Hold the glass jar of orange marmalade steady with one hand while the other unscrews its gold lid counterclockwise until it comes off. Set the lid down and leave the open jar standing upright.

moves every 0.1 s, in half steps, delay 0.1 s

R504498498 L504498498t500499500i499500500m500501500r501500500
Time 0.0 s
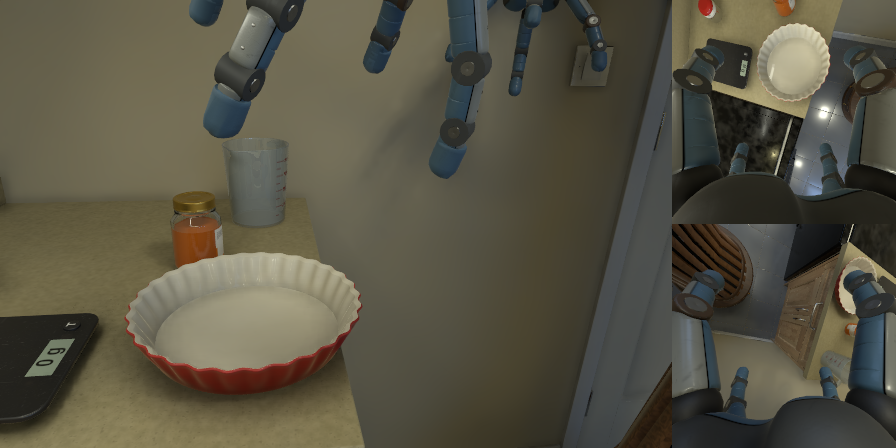C521 R573503451483587455405497531195t500390679i609500679m500609679r391500679e686449508 L497505343465589529544488589196t500610679i610500679m500390679r390500679e618482329

R491500495500504500500t500506500i494500500m500494500r506500500 L503508503501502506500t500494500i494500500m500506500r506500500
R473504488500512500500t500512500i489500500m500489500r511500500 L506522508501506517500t500488500i488500500m500512500r512500500
R452510480498520501500t500511500i489500500m500489500r511500500 L510540517500510529500t500489500i488500500m500512500r512500500
R431512474497528503500t500509500i489500500m500489500r511500500 L512554527498512540500t500491500i489500500m500511500r511500500
R424512473495530509500t500506500i489500500m500489500r511500500 L516562530495512548500t500494500i489500500m500511500r511500500
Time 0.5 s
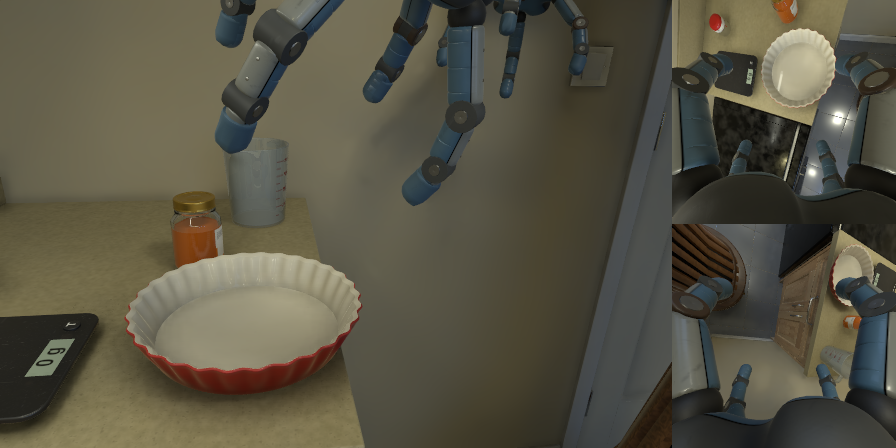C521 R564505449478587456409498541176t500402679i598500679m500598679r402500679e682455505 L497512346453583531550496586175t500598679i597500679m500403679r403500679e627484329

R427512474494530511500t500505500i489500500m500489500r511500500e475538454 L520562530494512551500t500495500i489500500m500511500r511500500
R429512475493530514500t500505500i489500500m500489500r511500500e480532456 L523558531495512553500t500495500i489500500m500511500r511500500
R429514475491530515500t500507500i489500500m500489500r511500500e483532453 L523558531493510553500t500493500i489500500m500511500r511500500
R428514475489530514500t500508500i489500500m500489500r511500500e482530451 L524556529491506554500t500492500i488500500m500511500r511500500
R441512480490524511500t500508500i489500500m500489500r511500500 L522546521492504545500t500491500i489500500m500511500r511500500
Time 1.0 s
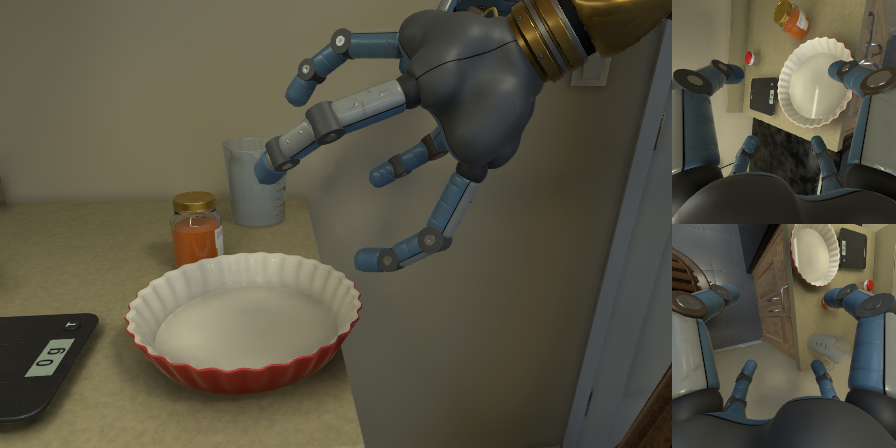C521 R542509442457580459425494566149t500412679i581500679m500581679r419500679e674467491 L500528356424556533555527579149t500588679i581500679m500419679r419500679e656485328

R469506490496514506500t500508500i489500500m500489500r511500500 L515526509494502527500t500491500i495500500m500505500r505500500
R489500494499506503500t500509500i489500500m500489500r511500500 L508510503497500512500t500491500i497500500m500504500r504500500
R495500498499502503500t500509500i488500500m500488500r512500500 L505504502499500507500t500491500
R497502497499502503500t500509500i495500500m500495500r505500500 L506504504500500504500t500497500i489500499m500511499r511500499
R497500497498504501500t500509500i495500500m500495500r505500500 L505504502498500505500i499500500m500501500r501500500
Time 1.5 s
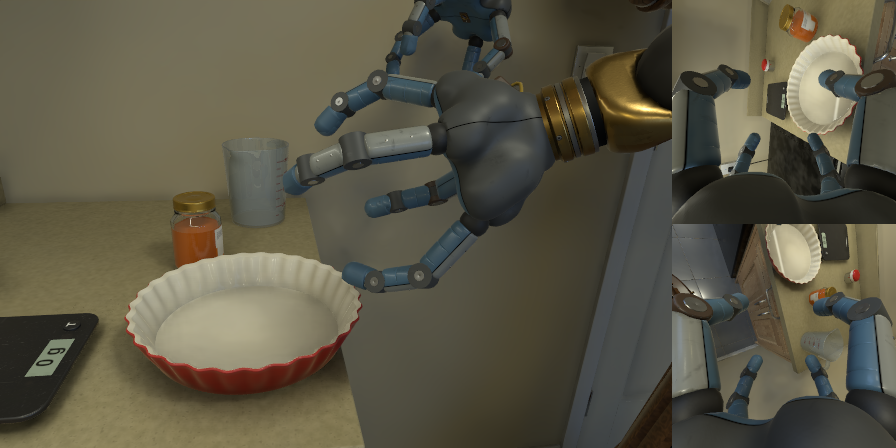C521 R534510439450577460432494573119t500426679i565500679m500565679r435500679e671471485 L502533358415542532549540577126t500574679i573500679m500428679r428500679e664484326

R496500495t500511500i496500500m500496500r504500500 L505504502498500505500t500496500i495500500m500505500r505500500
R496500495498502501500t500502499i495500499m500495499r505500499 L505504502499500507500t500498499i504500500m500495500r495500500
R494500496498504501500t500511498i480500496m500480496r520500496 L506504504t500498500i503500500m500497500
R494500496t500504500i499500500m500499500r501500500 L505504502500500504500
R496500495498502501500t500509499i491500498m500491498r509500498 L504504500498500505500
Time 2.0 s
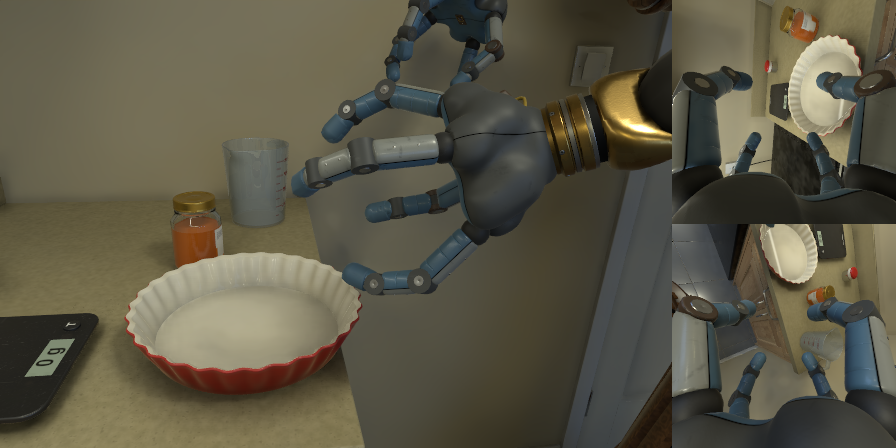C521 R532510439448576460434495575094t500439678i552500677m500552677r448500677e670472483 L503534359413538532547544577123t500572679i570500679m500429679r429500679e665483325

R497500497498504501500t500500501i509500502m500509502r491500502 L504504500498500505500m500499500
R495500498 L505504502499500507500
R494500496501502502500 L506504504499500507500
R494500496499504503500i503500500m500503500r497500500 L506504504498500505500
R494500496498504501500 L505504502498500505500
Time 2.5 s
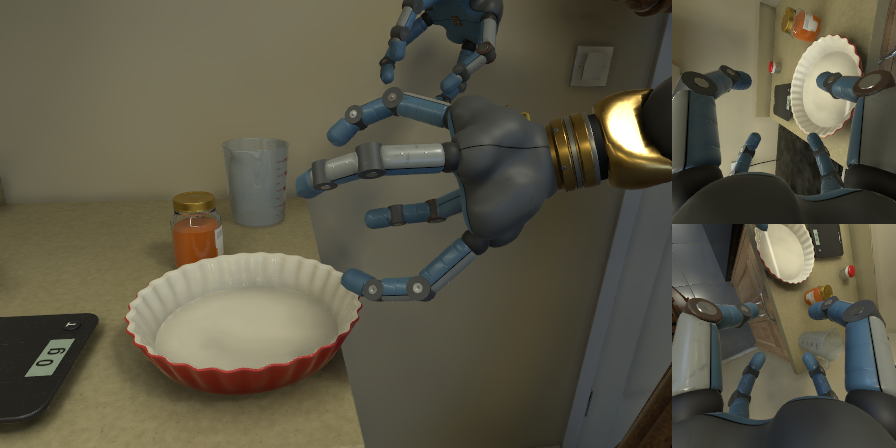C521 R530511438447575461436495577099t500441679i559500679m500559679r441500679e669473482 L504536360411534531545548576123t500572679i571500679m500429679r428500679e665483323

R496500495 L505506502500500504500e500500491
R496500495498502501500 L505506502500500504500e500500489
R494500496498504501500 L507506501498500505500e499500483
R494500496 L511506504499502507500
R496500495500502500500 L512506503
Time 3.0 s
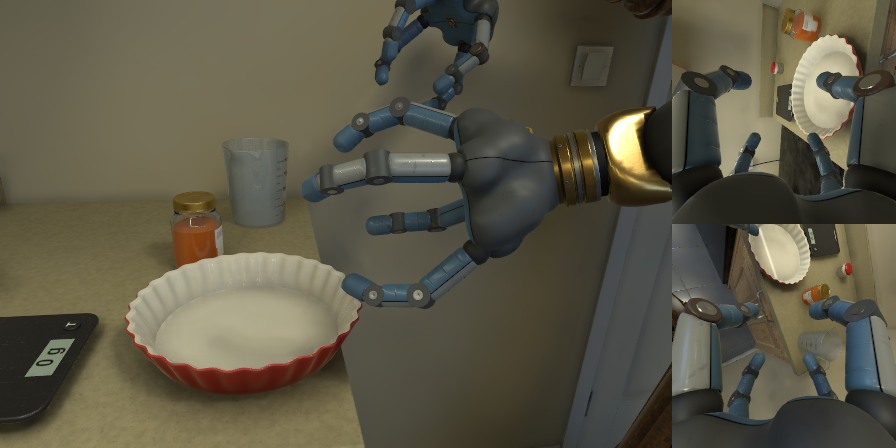C521 R527511437445574461439496579099t500441679i559500679m500559679r441500679e668474480 L505537361410530531543551575123t500571679i571500679m500429679r428500679e665483320

R496500495498504501500 L511506504498500505500
R495500498498504501500 L505504502499500507500
R495500498 L500502500499500507500
R492500497498504501500 L497504499498498505500e471494450
R489502494497506499500 L503510501496498506500e471492454
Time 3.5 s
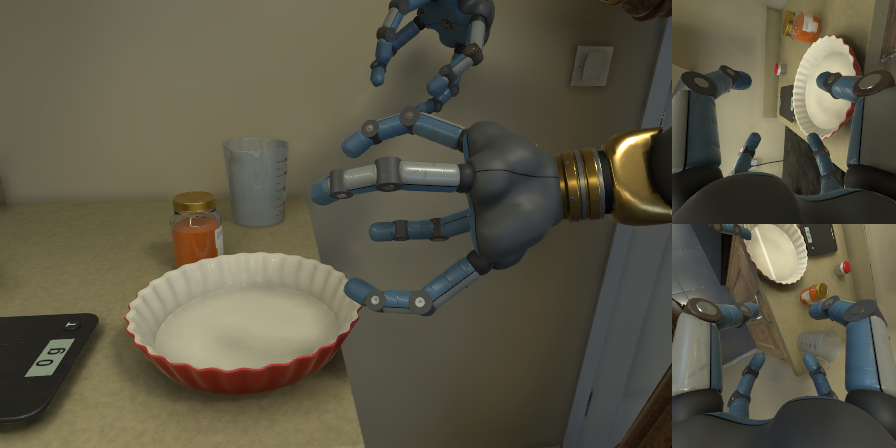C521 R525512436444574462442497581099t500441679i559500679m500559679r441500679e666475478 L506539361408526530540554574124t500571679i571500679m500429679r428500679e660482305

R486502493497506499500 L508512503495500509500e470492457
R484502494497506499500 L506506504498500510500e465492456
R485502496497506499500 L502502505498500510500
R486502493497506499500 L502506505496498511500
R486504493497508499500 L504508505496498511500
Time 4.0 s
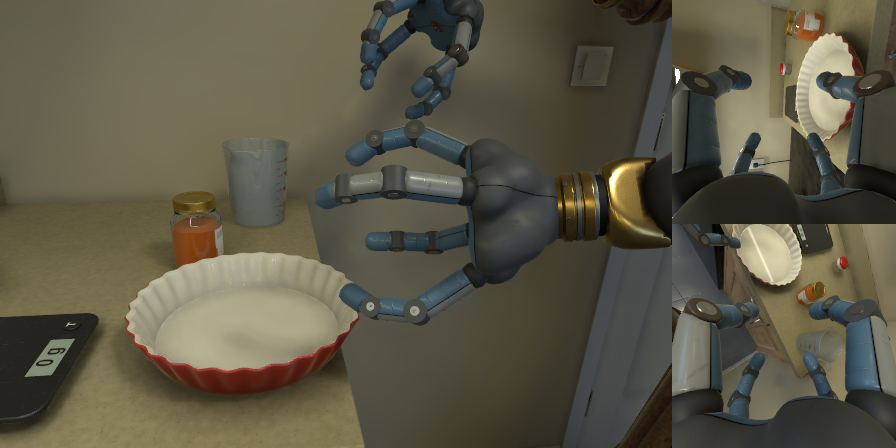C521 R520513435443574463446500584099t500441679i559500679m500559679r441500679e663477476 L506541362406519529535559572124t500571679i571500679m500429679r428500679e654480297

R485504496497508499500 L508508507498500510500
R485502496497506499500 L507508506498500510500
R484502494497506499500 L506510504498500510500
R484502494497506499500 L507510506497500508500e491504515
R471504489496512495500 L506512508496498511500e492508526
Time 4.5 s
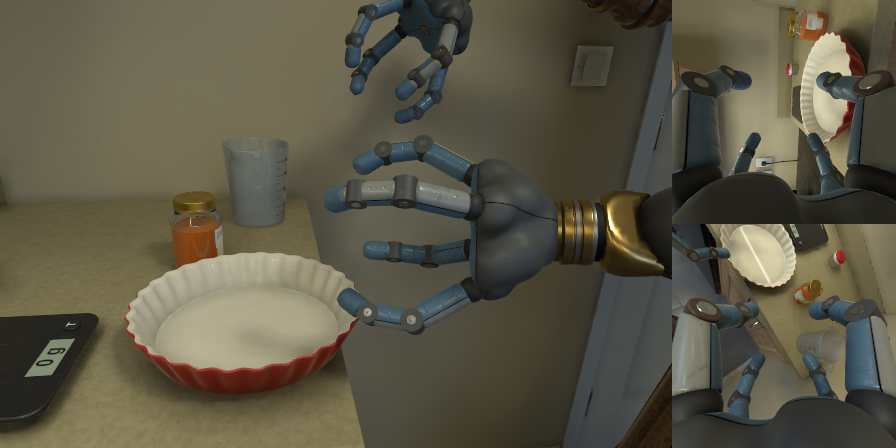C521 R515514433442573465452504588099t500441679i559500679m500559679r441500679e658479472 L507544364405511528528565571124t500571679i571500679m500429679r428500679e648480297

R441512480490524487500 L501514513494496520500e479512540
R413520473488532479500e393530443 L498516516492498521500
R405520470490534474500e377524435 L498510510496498511500
R409520468491534471500
R415520472496536471500
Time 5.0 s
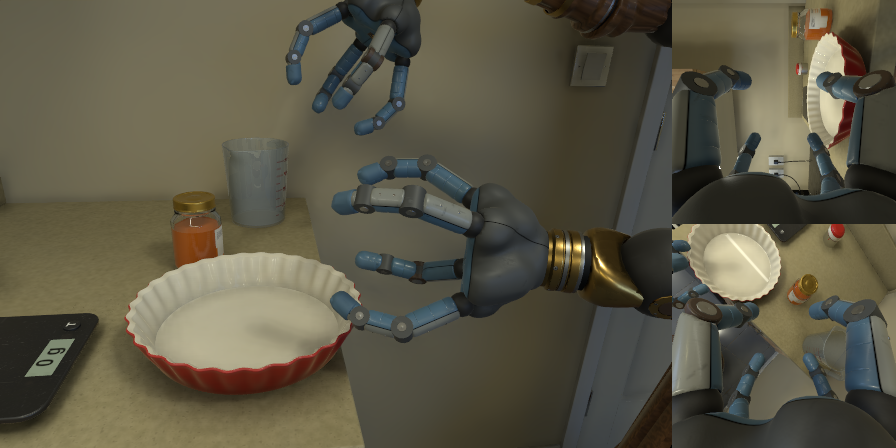C521 R492520426449582473481520596099t500441679i560500679m500559679r440500679e630485455 L507547367403500526519571568124t500571679i571500679m500428679r428500679e644482304

R420520472498534470500
R417522471498536470500
R413526471500538470500e362470437
R411530472500538471500e365460449
R409536477502540475500e371450451
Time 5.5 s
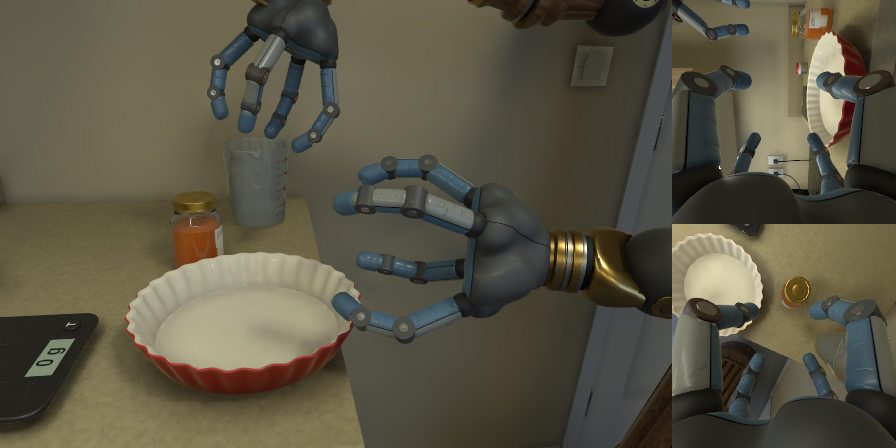C521 R468529419468594486522522595099t500441679i560500679m500560679r440500679e594479436 L507547366403500526519571568124t500571679i571500679m500428679r428500679e644482304

R419542475501538482500
R434548479501536488500
R453544484501530493500
R471530489501522497500
R487518495501512502500
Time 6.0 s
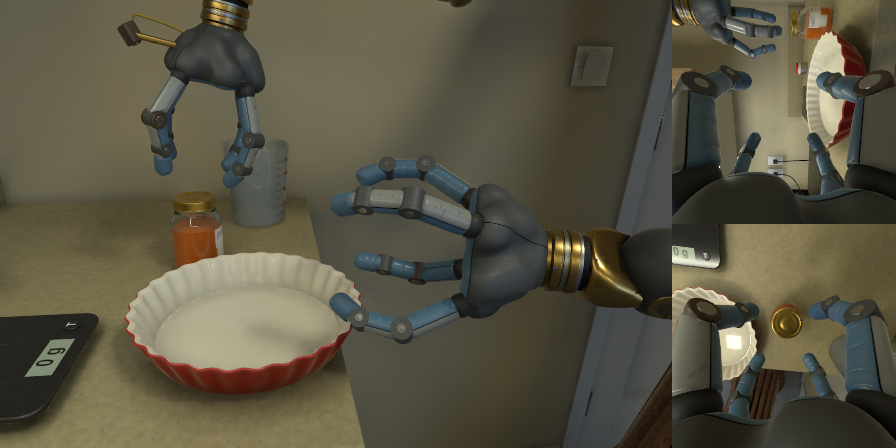C521 R450541414478597495553517583099t500441679i560500679m500560679r440500679e571467427 L507547367403500526519571568124t500571679i571500679m500428679r428500679e645482304

hold
hold
R503498501
hold
hold
L503498501
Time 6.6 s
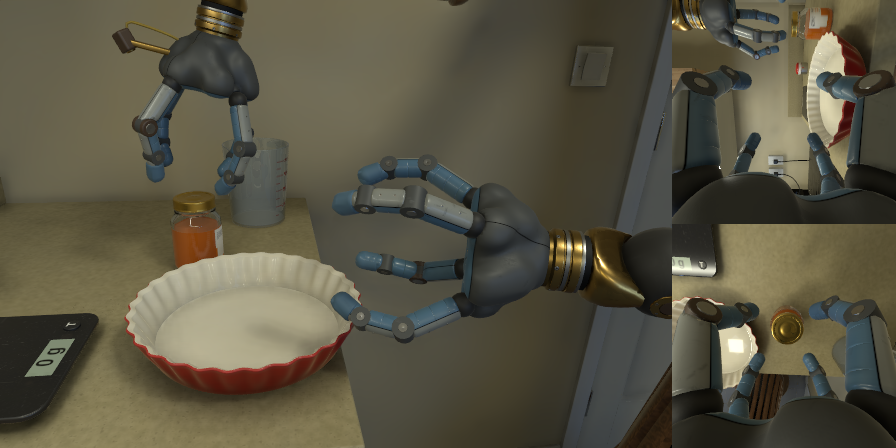C521 R450541413476597495554517582099t500441679i560500679m500560679r440500679e571467427 L507547367403500526519571568124t500571679i571500679m500428679r428500679e645482304

hold
R505498502 L504496500
hold
R503498501
hold
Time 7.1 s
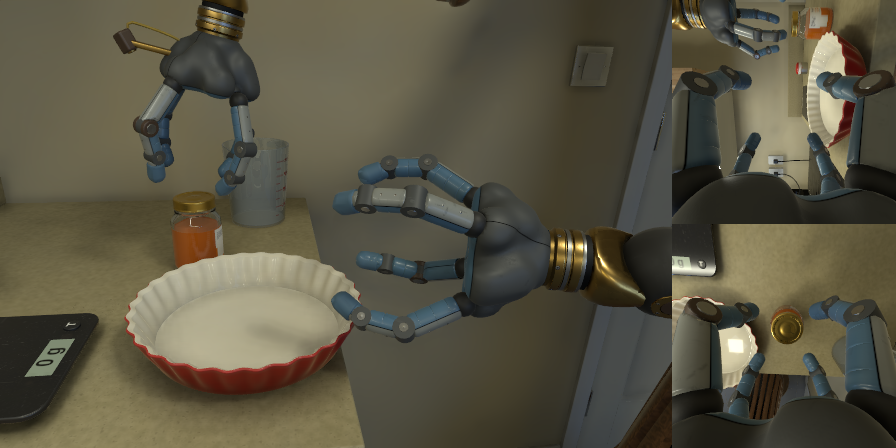C521 R450542414476597495554517583099t500441679i560500679m500560679r440500679e571467427 L507547367403500526519571568124t500571679i571500679m500428679r428500679e645482304

R501504502t500504500i496500500m500496500r504500500
R502518504t500505500i495500500m500495500r505500500
R500532504t500505500i495500500m500495500r505500500
R500538504i498500500m500498500r502500500
R500536504t500509498i488500497m500488497r512500497
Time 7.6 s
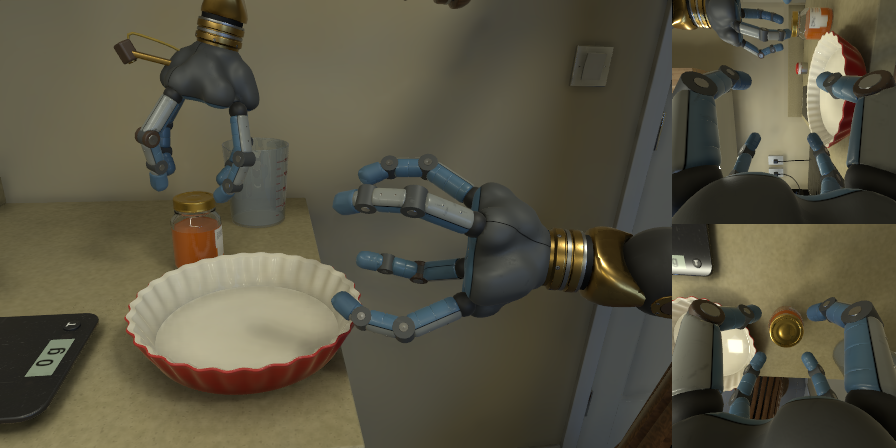C521 R450546414476597495554517583091t500445679i555500679m500555679r445500679e570466427 L507547367403500526519571568124t500571679i571500679m500428679r428500679e645482304

R501532502t500503500i497500500m500497500r503500500
R501524502t500505500i496500500m500496500r504500500
Rt500503501i498500502m500498502r502500502
R503500501t500504501
Rt500505500i496500500m500496500r504500500
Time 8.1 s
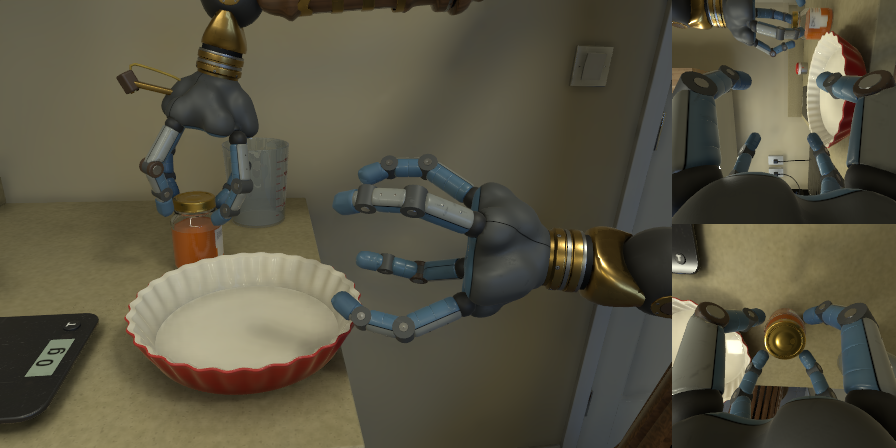C521 R449554415476597495554517583078t500452679i549500679m500549679r451500679e568465428 L507547367403500526519571568124t500571679i571500679m500428679r428500679e645482304

Rt500506500i494500500m500494500r506500500
Rt500506500i494500500m500494500r506500500
Rt500505500i495500500m500495500r505500500
Rt500505500i494500500m500494500r506500500
Rt500506500i494500500m500494500r506500500
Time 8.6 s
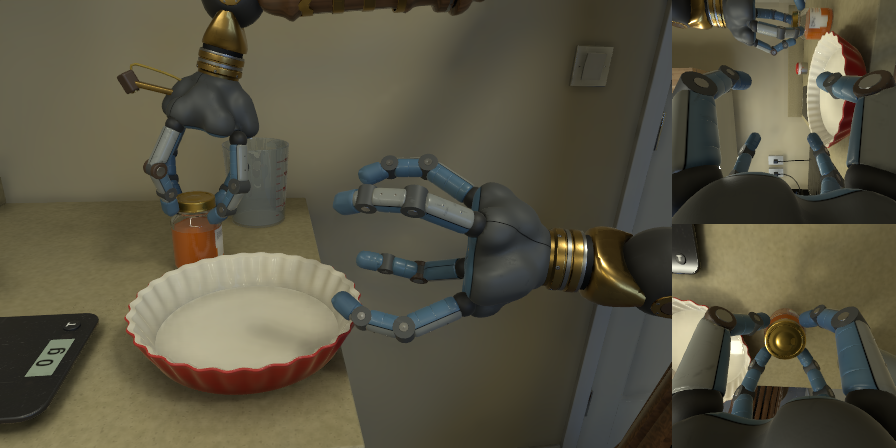C521 R449554415476597495554517583061t500461679i541500679m500541679r459500679e569465428 L507547367403500526519571568124t500571679i571500679m500428679r428500679e645482304

Rt500501500i498500500m500494500r505500500
Ri500500499m500500499r506500499
Rt500509496i487500495m500488495r511500496
Rt500522491i471500487m500472487r526500488
R503492501t500531484i457500476m500459477r539500477
R505478496t500531483i457500475m500456474r541500475
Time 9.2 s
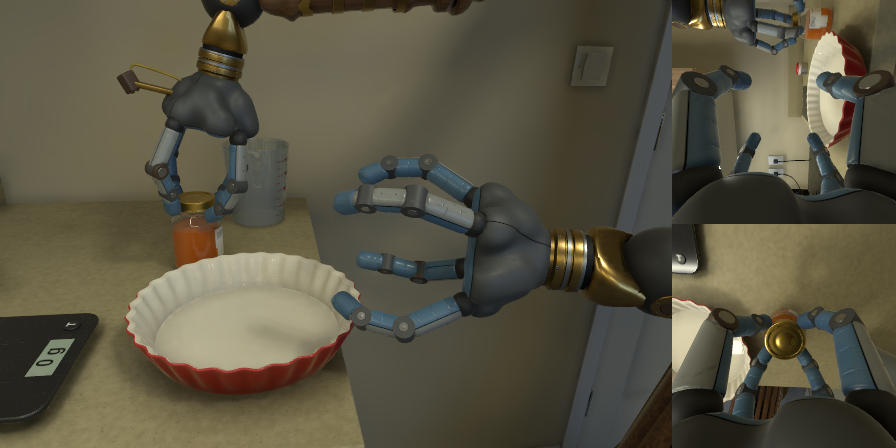C521 R449554415476597495554517583055t500465679i538500679m500539679r464500679e569465428 L507547367403500526519571568124t500571679i571500679m500428679r428500679e645482304

R508458488500500500500m501456474r541499474
R516438477i459498476r542499474
R524426465501500497500
R532426453500500496500m502456474
R535434441500500496500 L503498501
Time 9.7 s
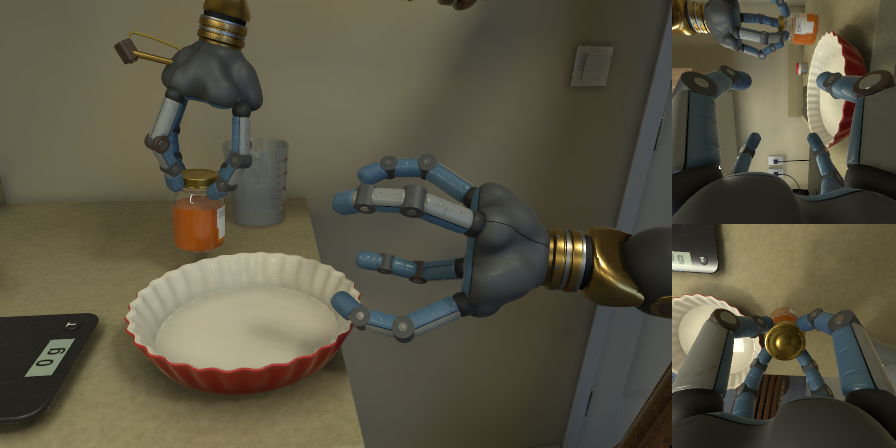C521 R452542410477597496554516583053t500466678i536501678m499539679r464501679e573467426 L507547367403500526519571568124t500571679i571500679m500428679r428500679e645482304

R540446432502500495500
R542454428502500495500 L497498503
R545462425500500496500 L483496506
R548468426500500496500 L466492511
R545474429 L448490517e477508556
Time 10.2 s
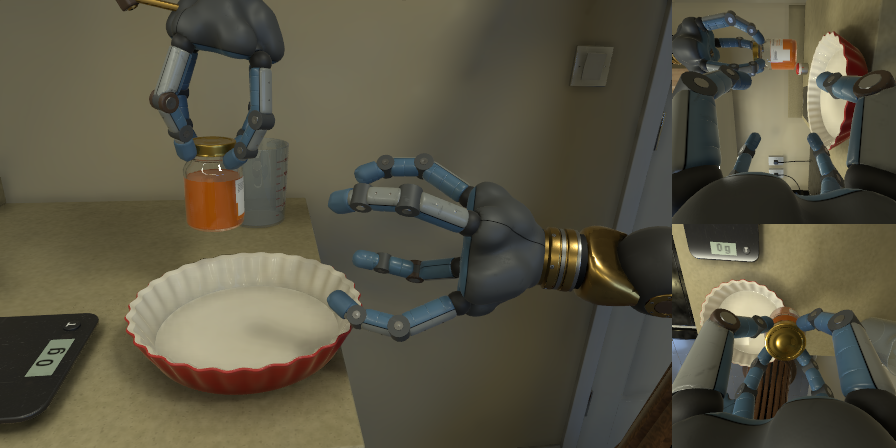C521 R463529391481598496555514583053t500466678i536501678m499539679r464501679e578469420 L505546367403500526518571568124t500571679i571500679m500428679r428500679e644483305

R537480442t500528485i460498477r542500474 L439488521500500500500e477510576
R526486460 L443490519e477508576
R518490477 L448490517e477506572
R511492486 L456492513
R507494492 L467496510
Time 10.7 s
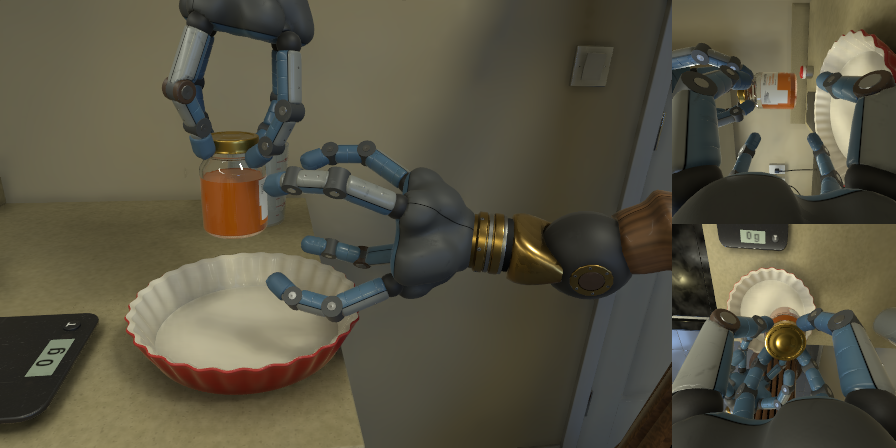C521 R472525377482598497555513583053t500466678i537501678m499539679r464501679e582469416 L489544372404499526518571568124t500571679i571500679m500428679r428500679e638485323

L474498510t500498500i498500500m500502500r502500500
L471496509t500495500i495500500m500505500r505500500
L467496510
L467494510t500495500i495500500m500505500r505500500
L472496510t500495500i495500500m500505500r505500500
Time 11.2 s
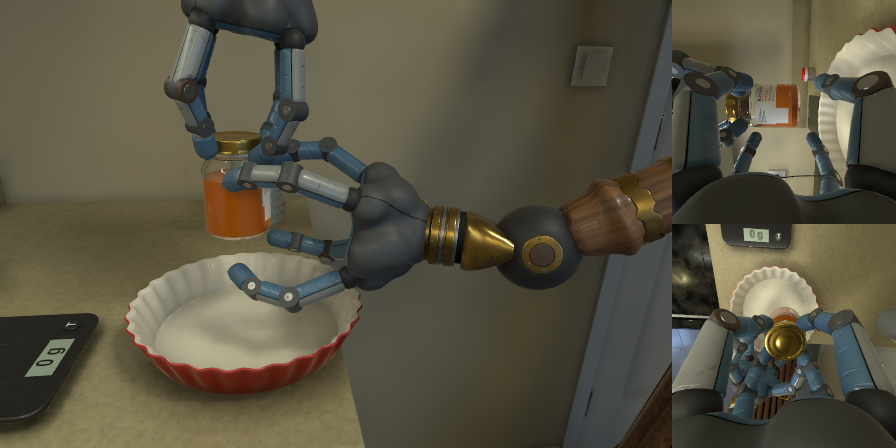C521 R473524376482598497555513583053t500466678i537501678m499539679r464501679e582469415 L479544374404500526518571568116t500568679i568500679m500432679r432500679e632483344

L485498505t500495500i495500500m500505500r505500500
L498496501t500495500i495500500m500505500r505500500
Rm503455473r542501473 Lt500494500i500499500m500505500r505500500
Lt500494500i501500500m500505500r505500500
Rm503456474 Lt500494500m500499500r505500500
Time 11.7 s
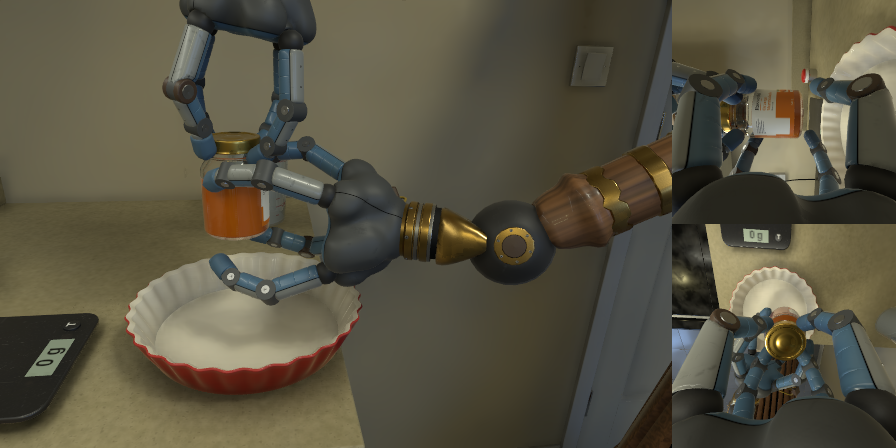C521 R472524376482598496555513583053t500466678i537501678m499539679r464501679e582469415 L474543376403500526519571568103t500560679i563500679m500438679r438500679e627482348

L503498501t500494500m500499500r505500500
Lt500494500i500499500r505500500
Lt500494500r505500500
Lt500494500r505500500
Lt500494500r505500500
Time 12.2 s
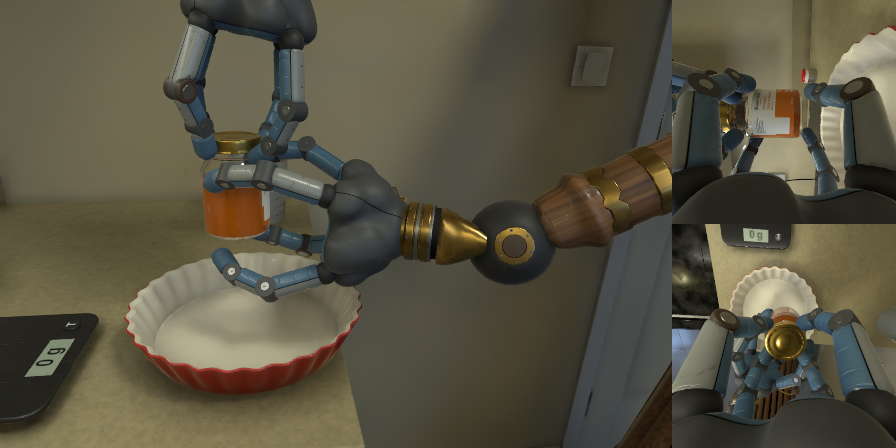C521 R472524376482598497555513583053t500466678i537501678m500539679r464501679e582469415 L474544376403500526519571568092t500549679i565501679m500438679r446500679e627482348

Lt500494500r505500500
Lt500494500r505500500
Lt500494500r505500500
Lt500500499r505500500
Lr504500500
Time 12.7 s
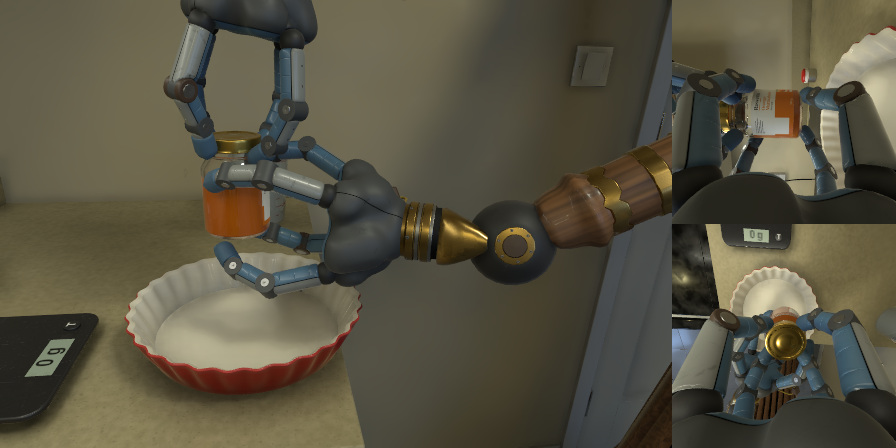C521 R472524376482598496555513583053t500466678i537501678m500539679r464501679e582469415 L474544376403500526519571568086t500543680i565500679m500438679r453500679e627482348

Lr505500500
Lr504500500
Lr505500500
R503496501 Lt500491497i485500497m500515497r513500495
Lt500479492i468500492m500532491r528500487
L505494502t500470486i454499484m500544484r541500477
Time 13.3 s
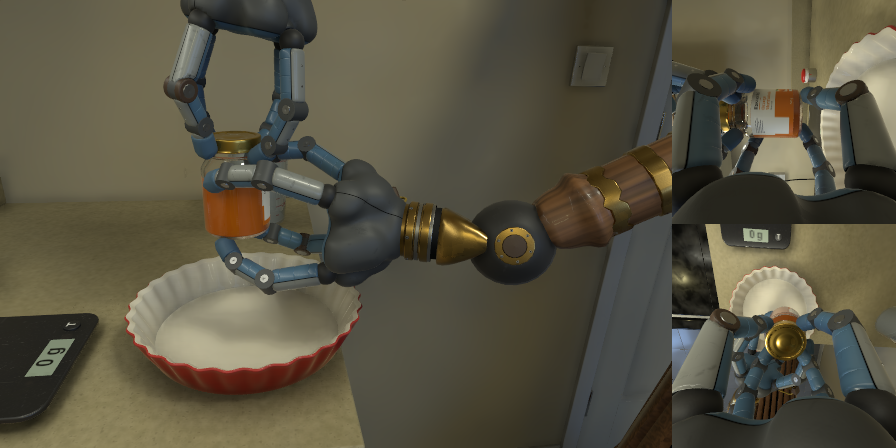C521 R472524376482598497555513583053t500466678i537501678m500539679r464501679e582469415 L474544375403500526519571568084t500543678i564501679m500440679r459500679e627482348

Li459496485m503539485
Lt500478488i466492488m509535486r528495484
Lt500483490i469489488m512534486r520492489
Rt500527486i459500477m502456474r542500473 Lt500483491i468489488m513534486r519492490
Lt500484491i468488488m514535485
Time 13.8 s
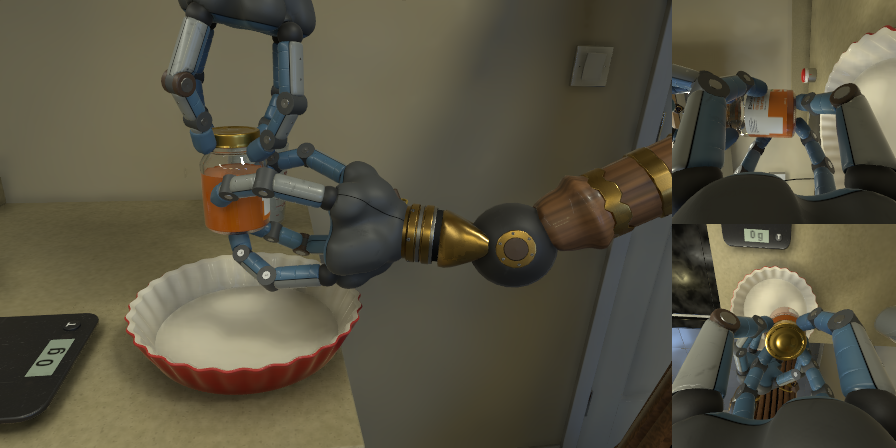C521 R472523376483598497555512583053t500466678i537501678m500539679r465501678e581469415 L475544375403500526518571568062t500532675i551507676m492450676r474506672e627482348

R505510502t500516493i476500489m501473488r525500487
R505508502t500502499i497500499m500497499r503500499 Lm515535485r518491490
Rt500499500i501500500m500501500r499500500 Li467487487m516536484
Rt500499500i501500500m500502500r498500500
Rt500499500i501500500m500502500r498500500 Lt499485492m517537483r517491491
Rt500498499i501500499m499502500r497500500 Li466486487m517537483
